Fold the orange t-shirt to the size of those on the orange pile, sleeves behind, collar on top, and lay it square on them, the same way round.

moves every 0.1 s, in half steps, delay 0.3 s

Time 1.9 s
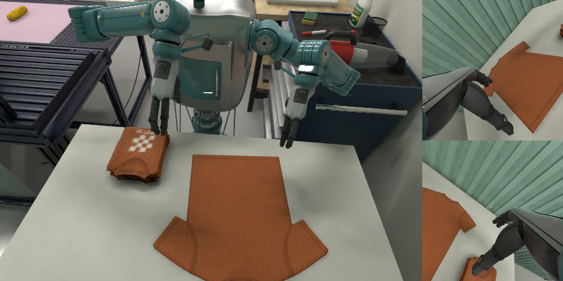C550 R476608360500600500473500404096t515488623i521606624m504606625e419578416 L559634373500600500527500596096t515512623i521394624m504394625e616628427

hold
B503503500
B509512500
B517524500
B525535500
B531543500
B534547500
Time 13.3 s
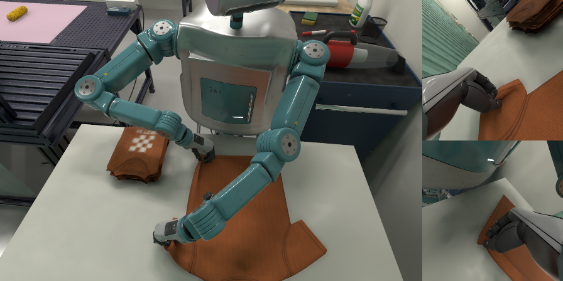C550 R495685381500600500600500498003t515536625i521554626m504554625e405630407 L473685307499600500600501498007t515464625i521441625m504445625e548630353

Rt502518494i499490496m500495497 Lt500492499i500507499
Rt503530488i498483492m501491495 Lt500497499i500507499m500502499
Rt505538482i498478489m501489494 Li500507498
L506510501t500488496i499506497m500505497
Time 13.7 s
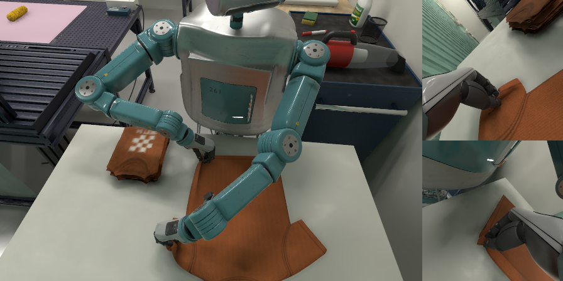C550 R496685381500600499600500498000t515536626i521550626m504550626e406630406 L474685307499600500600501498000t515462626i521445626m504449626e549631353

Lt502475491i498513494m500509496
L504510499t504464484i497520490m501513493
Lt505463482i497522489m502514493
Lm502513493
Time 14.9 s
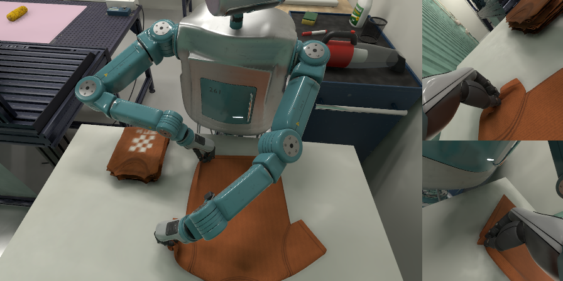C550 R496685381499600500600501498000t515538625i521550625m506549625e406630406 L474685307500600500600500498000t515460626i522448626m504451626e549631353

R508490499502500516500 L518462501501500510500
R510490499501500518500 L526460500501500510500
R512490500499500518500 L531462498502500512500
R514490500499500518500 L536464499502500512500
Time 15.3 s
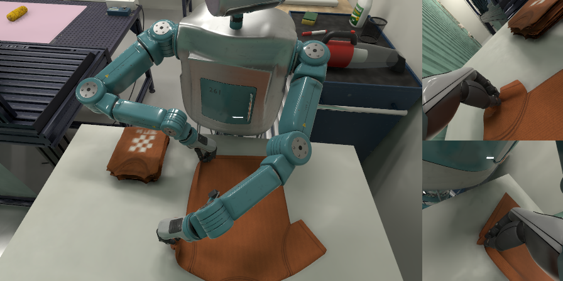C550 R496684381491600501600509498000t515538625i521550626m506549625e408629402 L476679307495600500600505497000t515460626i522448626m504451626e555631350

R514490500501500518500 L542468500500500512500
R514492500502500516500 L547470499501500510500
R516492500500500516500 L551474499501500510500
R516494498499500518500 L553478500500502512500
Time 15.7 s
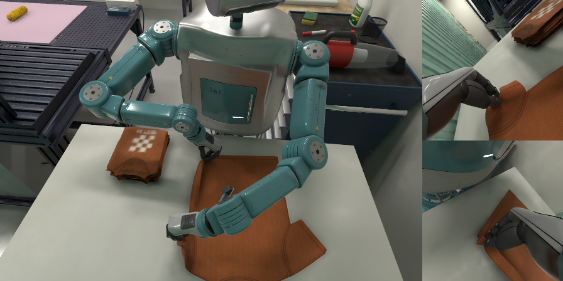C550 R498682381480598501598520498000t515538625i521550626m506549625e414627395 L482672307488599500599512498000t515460626i522448626m504451626e566633348

R518496499499500518500 L555484500502502512500
R516496500500500514500 L549488497502500510500
R512498500500500512500 L541492498501500506500
R508498499501500510500 L528496500499500504500
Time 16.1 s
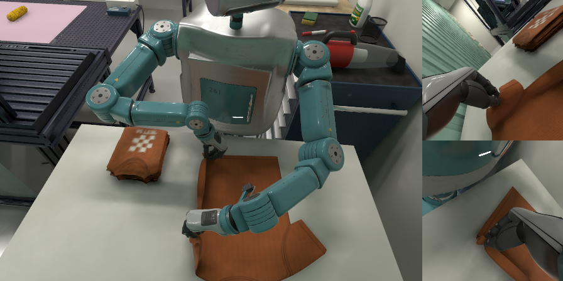C550 R501680381466594501594534498000t515538625i521550626m506549625e422624388 L493666307478598500598522497000t515460626i522448626m504451626e578636348

R506500499 L520500499499500504500
R504500501 L510500499502500502500
hold
hold
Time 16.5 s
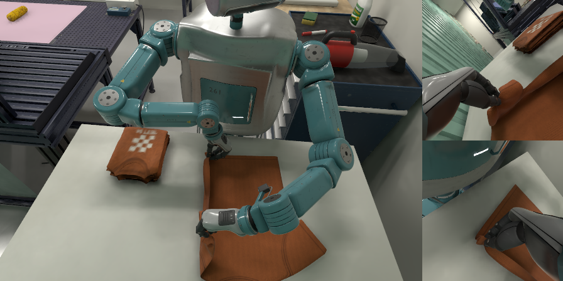C550 R503679381458591501591542498000t515538625i521550626m506549625e430622383 L500664307474597500597526497000t515460626i522448626m504451626e587638350

hold
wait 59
R502498500500498502500 L504498501500500502500
R504496501499498506500 L510494499499500504500
R506496499501500508500 L520496499499500504500
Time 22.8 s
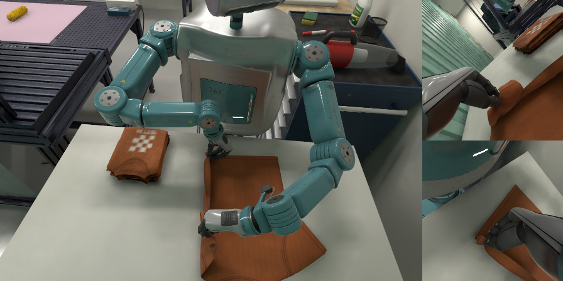C550 R503679381458591501591542498000t515538625i521550626m506549625e430622383 L501664307473596501596527498000t515460626i522448626m504451626e588638350

R508498499501500510500 L528500500499500506500
R512500500500500512500 L538504500499500508500
R514502500500500514500 L547506499501500510500
R516502498500500514500 L549510499501500510500
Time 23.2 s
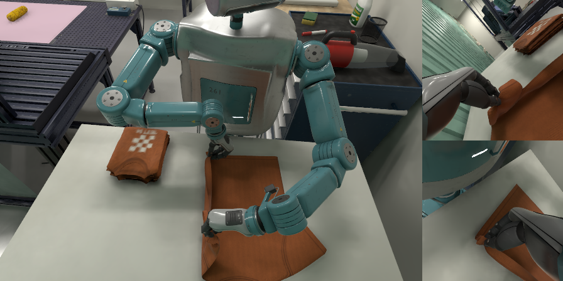C550 R504679381454589501589546499000t515538625i521550626m506549625e433622382 L504664307471596501596529497000t515460626i522448626m504451626e590639351

R514504500500500516500 L549514499501500510500
R514506500500500516500 L545518499501500510500
R514506500500500516500 L543522498501500510500
R512506498500500516500 L540526500501500508500
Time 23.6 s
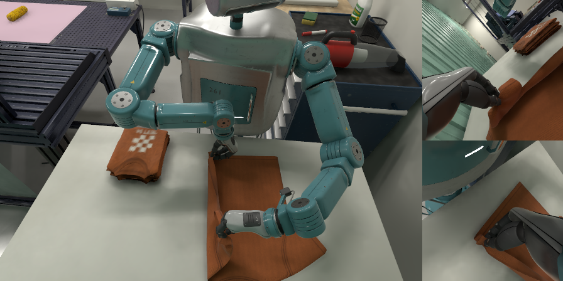C550 R507679381446584501584554499000t515538625i521550626m506549625e440620378 L513665307464593500593536497000t515460625i522448626m504451626e598642355

R510508499500500514500e539508496 L536528499501500510500
R510510499500500514500e536518499 L533532499501500510500
R510510499500500516500e536520499 L526534500501500510500
R508510499500500516500e536518501 L520536499501500508500
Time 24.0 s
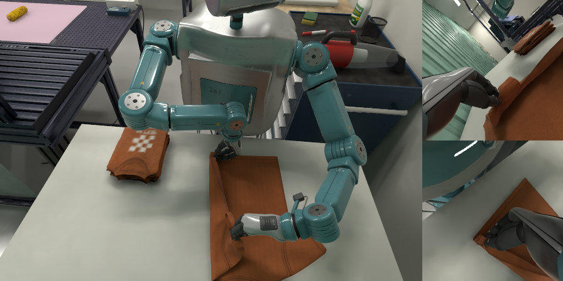C550 R509680380436577501577564499000t515538625i521550626m506549625e449620376 L522670306458591501591542498000t515460625i522448626m504451626e604645359

R506512501500500514500e532518503 L516534500501500508500
R504510501500500512500e526518504 L510530499501500508500
R502508500501500510500e519518505 L506526501499500506500
R502506500501500508500e514518504 L502518500499500504500
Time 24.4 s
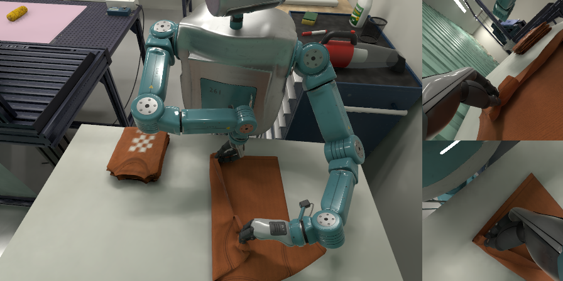C550 R510682380429570502570571499000t515539625i521550626m506549625e457623376 L527676306452588501588548498000t515460625i522448626m504451626e606649363

Re509516505 L502512500
R500502500
L500500500500500502500t504464482
hold
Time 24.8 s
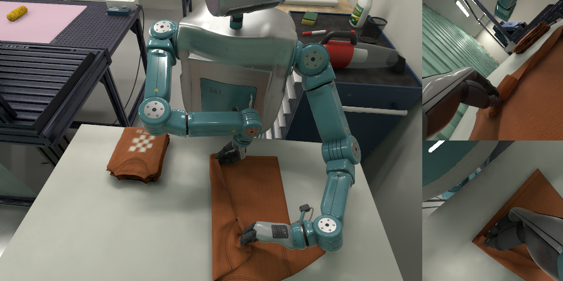C550 R511683381423564502564577499000t515539625i521550626m506549625e461627377 L528681306448585501585552498000t515460625i522448626m504451626e605652365

hold
hold
hold
hold
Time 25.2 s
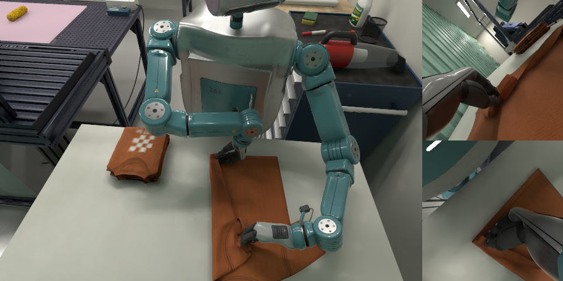C550 R511683381423564502564577499000t515539625i521550626m506549625e461628377 L528682306447585501585553498000t515460625i522448626m504451626e605652365

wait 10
R504498501t504534483i498478489 Lt504465483i497521490m501512493
R506494501t503523490i499489494m499497497 L502498498t502478490i498511494m500503496
R508492499t501501497i500508500m498511500 L504496499t501501497i499492500m500488500
R508492499t500487499i500512499m498518501 L504496499t500515499i499487500m500481500
R508494499t500483500i500517500m498517501 L504496501t500519500i499483500m501483500
R508494501t500484501i500515500m499515500 L504496501m501488500
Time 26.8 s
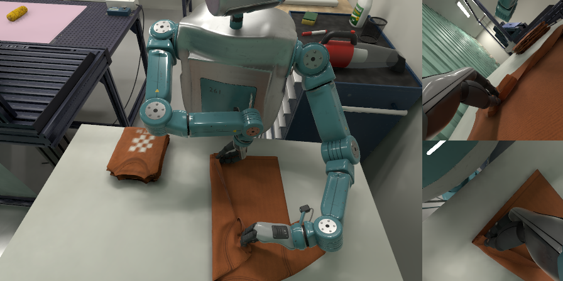C550 R512683381423564502564577499000t515539625i521552626m506551625e462628377 L528681306447585501585553498000t515459625i522447626m503449626e605652365

R508494501t500494500i500507500m499513500 L504498501t500507500i500494500m501495500
R508496499t500499500m499512501 L504498501t500501500m500499500
R506498499i500499500m500510502
hold
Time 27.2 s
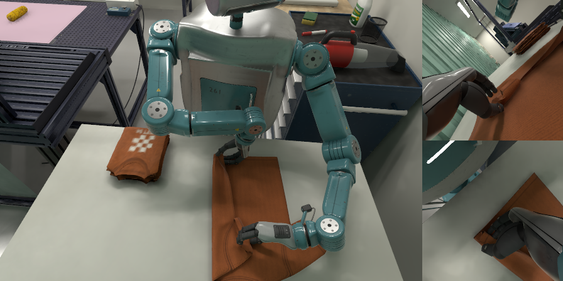C550 R513681381423564502564577499028t515524624i521569625m504565624e464627377 L529680306447585501585553498031t515476624i521430626m504430626e605652365

Rm500507502
hold
Rm500505502
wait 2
Rm500504501 L500498500500500498500
R498498502499500490500 L496496499501500492500
